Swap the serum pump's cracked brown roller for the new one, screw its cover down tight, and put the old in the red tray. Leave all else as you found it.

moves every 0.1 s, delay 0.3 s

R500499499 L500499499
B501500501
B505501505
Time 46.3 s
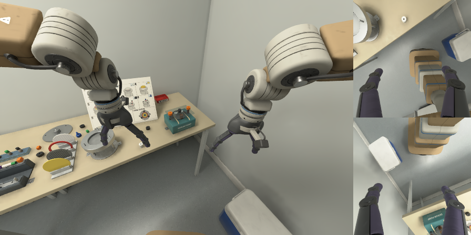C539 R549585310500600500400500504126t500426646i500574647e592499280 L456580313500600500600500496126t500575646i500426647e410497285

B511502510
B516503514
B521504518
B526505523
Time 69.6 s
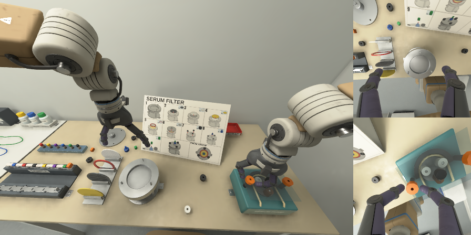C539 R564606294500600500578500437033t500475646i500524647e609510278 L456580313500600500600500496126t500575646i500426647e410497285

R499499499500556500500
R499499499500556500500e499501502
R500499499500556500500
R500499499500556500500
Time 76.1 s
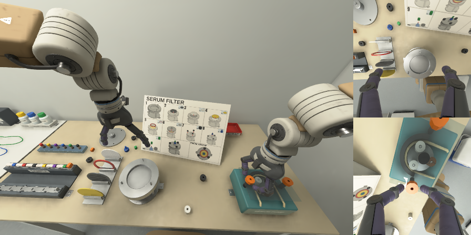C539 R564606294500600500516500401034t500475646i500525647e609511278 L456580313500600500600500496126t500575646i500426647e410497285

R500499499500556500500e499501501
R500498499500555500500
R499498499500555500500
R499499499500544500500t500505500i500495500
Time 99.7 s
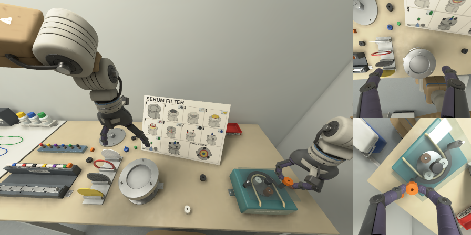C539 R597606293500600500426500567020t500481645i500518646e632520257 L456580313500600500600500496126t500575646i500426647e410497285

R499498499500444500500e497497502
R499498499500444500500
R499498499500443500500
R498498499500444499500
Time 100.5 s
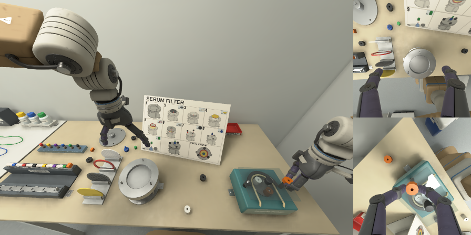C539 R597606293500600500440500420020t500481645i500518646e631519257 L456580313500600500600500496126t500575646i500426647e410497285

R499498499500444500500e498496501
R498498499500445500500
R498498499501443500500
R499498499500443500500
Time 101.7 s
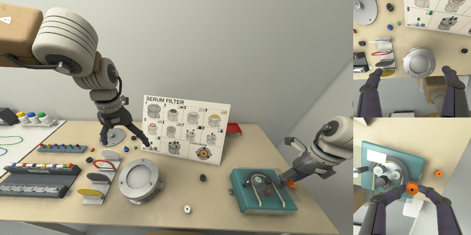C539 R597606293500600500596500530020t500481645i500518646e630517257 L456580313500600500600500496126t500575646i500426647e410497285

R499498499500545500500t500496500i500503500
R499499498500555500500e500501501
R499499498501556500500t500499500
R499498499501555500500t500499500i500502500
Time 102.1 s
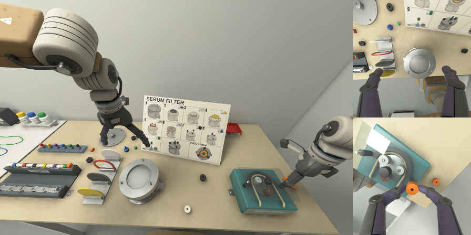C539 R597606293500600500590500544025t500479645i500521647e630516257 L456580313500600500600500496126t500575646i500426647e410497285

R499498499500556500500i500502500e499500502
R499498499500555500500i500502500
R499498499500556500500t500499501
R499499499500556500500i500501500
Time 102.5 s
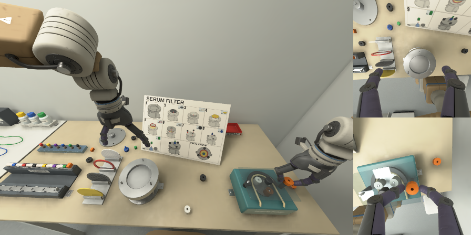C539 R597606293500600500593500464030t500476645i500523647e631517256 L456580313500600500600500496126t500575646i500426647e410497285

R499499499500557500500e499499502
R499498499500557500500
R499498499500556500500
R499499499500556500500
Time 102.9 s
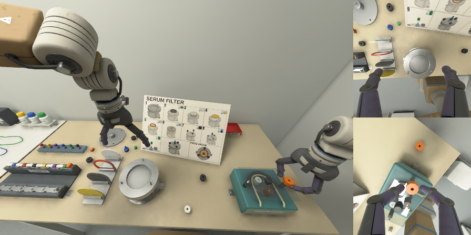C539 R597606293500600500537500407033t500475646i500524647e631518256 L456580313500600500600500496126t500575646i500426647e410497285

R499499499500556500500e499500502
R499498499500556500500
R499498499500557500500
R499498499500556500500
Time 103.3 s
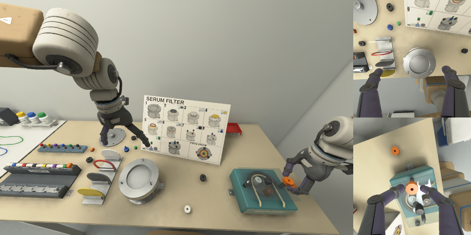C539 R597606293500600500455500411033t500475646i500525647e632519256 L456580313500600500600500496126t500575646i500426647e410497285

R499499499500556500500e499499502
R499499499500556500500
R499498499500557500500
R499498499500557500500
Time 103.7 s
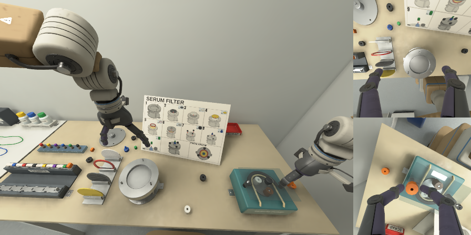C539 R597606293500600500404500474033t500475646i500525647e632520256 L456580313500600500600500496126t500575646i500426647e410497285

R499498498500557500500e499500501
R499499499500555500500
R499498499500557500500
R499498499500556500500
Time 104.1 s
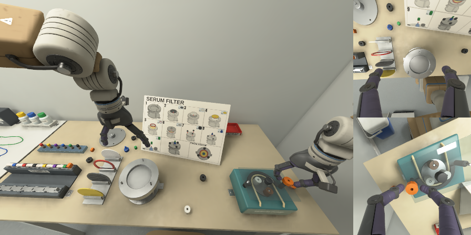C539 R597606293500600500416500554033t500475646i500525647e632520257 L456580313500600500600500496126t500575646i500426647e410497285

R499498499500552500500t500506500i500495500e499499502
R499499499500532500500
R499499499501512500500t500506500i500495500
R499498499501503500500t500501500i500495500
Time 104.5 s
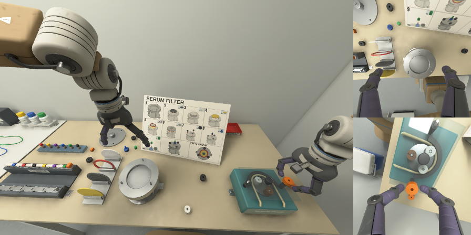C539 R597606293500600500484500599033t500475646i500525647e632521257 L456580313500600500600500496126t500575646i500426647e410497285

R499498499t500507497i500491497
Rt500518493i500476490
Rt500527487i500464481
R498498499500496500500t500528486i500462479
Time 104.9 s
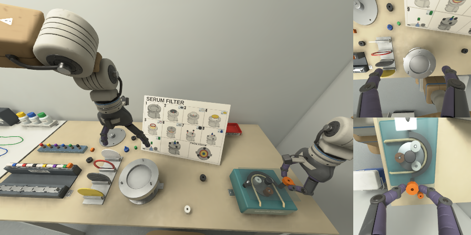C539 R597606293500600500513500599025t500479647i500521647e632521256 L456580313500600500600500496126t500575646i500426647e410497285

R498498499500476500500t500529486i500462478
R499498499500456500500t500528486
R499498499500445500500e498496501
R498498499500443499500
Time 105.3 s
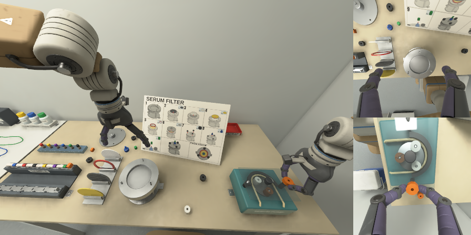C539 R597606293500600500511500599021t500481646i500519646e632521256 L456580313500600500600500496126t500575646i500426647e410497285

R498497500500443499500
R498498499500443500500
R498498499500444500500e499498501
R498498499500444500500
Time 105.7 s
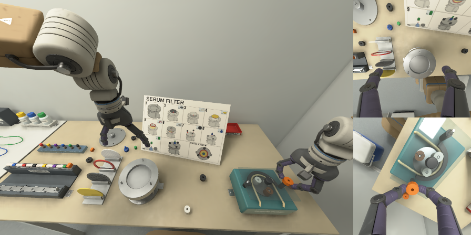C539 R597606293500600500442500582021t500482646i500519646e632520257 L456580313500600500600500496126t500575646i500426647e410497285

R498498499500443500500
R498498499500443500500e498498502
R498498499500444500500
R498497499500443500500
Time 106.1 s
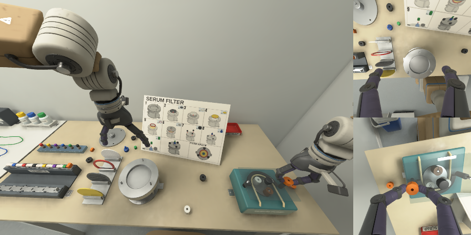C539 R597606293500600500401500512021t500481646i500519646e631519257 L456580313500600500600500496126t500575646i500426647e410497285

R498498499500443500500e498498502
R498498498500444500500
R498497498500444500500
R499498498500444500500e498497501
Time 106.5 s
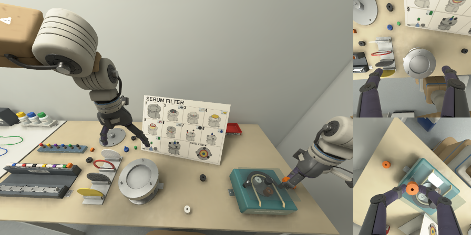C539 R597606293500600500425500433021t500482646i500519646e631519257 L456580313500600500600500496126t500575646i500426647e410497285

R499498498500443500500
R499497498500443500500
R499498499500444500500e499497501
R499498499500445500500
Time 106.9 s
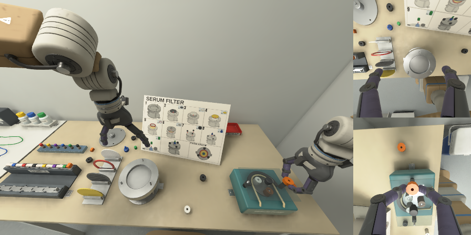C539 R597606293500600500498500400021t500482646i500519646e631518256 L456580313500600500600500496126t500575646i500426647e410497285

R499498498500443500500
R499498499500444500500
R499498499500444500500e498496501
R499498499501444500500
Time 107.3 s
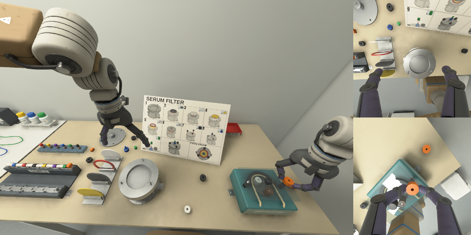C539 R597606293500600500574500432021t500482646i500519646e631517256 L456580313500600500600500496126t500575646i500426647e410497285

R499497499501444500500
R499498499500448500500t500521491i500470486
R499498499500466500500t500507498i500489497
R499497499500493500500t500499500i500501500e498495501
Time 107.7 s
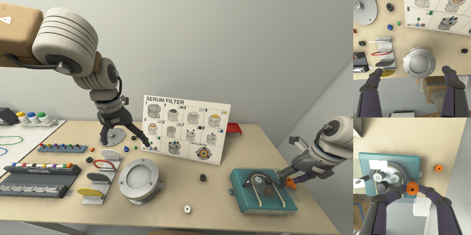C539 R597606293500600500600500510021t500482646i500519646e631516256 L456580313500600500600500496126t500575646i500426647e410497285

R499498499500522500500t500497500i500503500
R499499499500544500500t500496499i500504499
R499499499500554500500
R499498499500556500500t500497500i500502500
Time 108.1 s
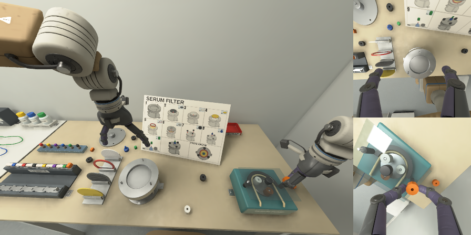C539 R597606293500600500584500554023t500480646i500520647e631516256 L456580313500600500600500496126t500575646i500426647e410497285

R499498499500555500500e498499502
R499498499500555500500i500501501
R499498499500557500500t500499500
R499499498500556500500
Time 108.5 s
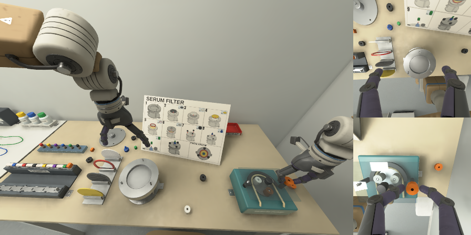C539 R597606293500600500599500484031t500476645i500524646e631517256 L456580313500600500600500496126t500575646i500426647e410497285

R499499498500556500500e499500502
R499498499500556500500
R499498499500556500500
R499499499500555500500
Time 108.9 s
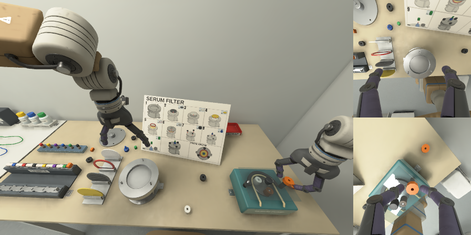C539 R597606293500600500555500416033t500475646i500525647e631518256 L456580313500600500600500496126t500575646i500426647e410497285

R499499499500556500500e498499503
R499498499500556500500
R499498499500557500500
R499498499500556500500
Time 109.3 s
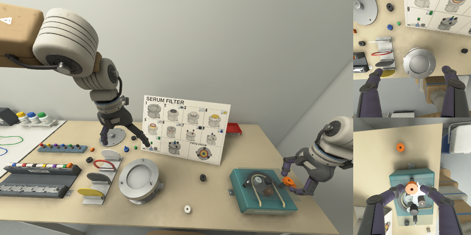C539 R597606293500600500475500403033t500475646i500525647e632519256 L456580313500600500600500496126t500575646i500426647e410497285

R499498499500556500500e497499503
R499498499500556500500
R499498499500557500500
R499499499500552500500t500504501i500495500
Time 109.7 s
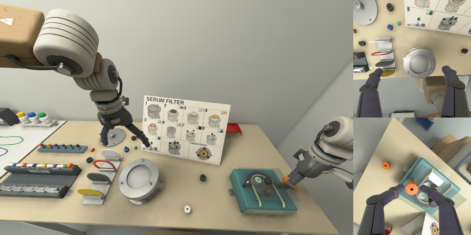C539 R597606293500600500411500454033t500475646i500525647e632520256 L456580313500600500600500496126t500575646i500426647e410497285

R499499499500533500500
R499499499500513500500t500505500i500494500
Rt500506500i500494500
Rt500502499i500498499
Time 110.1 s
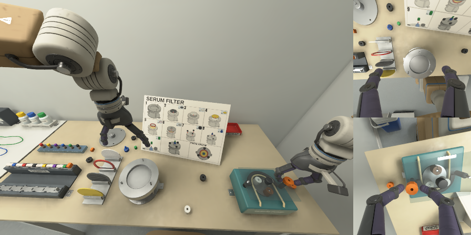C539 R597606293500600500405500533032t500475646i500524647e632520257 L456580313500600500600500496126t500575646i500426647e410497285

Rt500512496i500484494
Rt500522490i500470485
Rt500528486i500461478
hold
